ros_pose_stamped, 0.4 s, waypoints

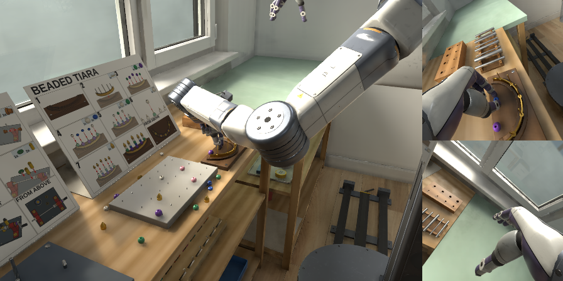R 431 -281 356, 0 0 -100, 100 0 0, 96, tips 15 -12 123, 21 106 124, 4 106 125, -13 107 122, -28 104 102. L 495 162 29, -23 -7 -97, -18 98 -3, 0, tips 16 -35 125, 16 -57 125, 6 -44 72, -10 -40 64, -21 -39 58. Base. Camera 113 969 475, 41 -80 -44, -89 -45 -1
right_pose: {position: {x: 0.4311, y: -0.2811, z: 0.3557}, orientation: {x: -0.707, y: -0.707, z: 0.000, w: 0.000}}
right_gripper: {position: 0.0960}
right_thumb: {thumb_x: 0.0149, thumb_y: -0.0120, thumb_z: 0.1231}
right_index: {index_x: 0.0211, index_y: 0.1057, index_z: 0.1242}
right_middle: {middle_x: 0.0039, middle_y: 0.1063, middle_z: 0.1253}
right_ring: {ring_x: -0.0125, ring_y: 0.1067, ring_z: 0.1216}
right_little: {little_x: -0.0281, little_y: 0.1044, little_z: 0.1022}
left_pose: {position: {x: 0.4948, y: 0.1617, z: 0.0294}, orientation: {x: 0.087, y: -0.989, z: 0.025, w: 0.119}}
left_gripper: {position: 0.0000}
left_thumb: {thumb_x: 0.0158, thumb_y: -0.0352, thumb_z: 0.1246}
left_index: {index_x: 0.0160, index_y: -0.0568, index_z: 0.1253}
left_middle: {middle_x: 0.0059, middle_y: -0.0436, middle_z: 0.0722}
left_ring: {ring_x: -0.0101, ring_y: -0.0400, ring_z: 0.0641}
left_little: {little_x: -0.0213, little_y: -0.0391, little_z: 0.0578}
base: {forward: 0.0000, left: 0.0000, turn_left: 0.000}

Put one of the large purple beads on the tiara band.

right_pose: {position: {x: 0.4311, y: -0.2810, z: 0.3557}, orientation: {x: -0.707, y: -0.707, z: 0.000, w: 0.000}}
left_pose: {position: {x: 0.4951, y: 0.1617, z: 0.0294}, orientation: {x: 0.087, y: -0.989, z: 0.025, w: 0.119}}
left_gripper: {position: 0.0121}
left_thumb: {thumb_x: 0.0147, thumb_y: -0.0270, thumb_z: 0.1246}
left_index: {index_x: 0.0151, index_y: -0.0655, index_z: 0.1251}
left_middle: {middle_x: 0.0055, middle_y: -0.0435, middle_z: 0.0727}
left_ring: {ring_x: -0.0104, ring_y: -0.0401, ring_z: 0.0642}
left_little: {little_x: -0.0207, little_y: -0.0391, little_z: 0.0579}
base: {forward: 0.0000, left: -0.0001, turn_left: 0.000}
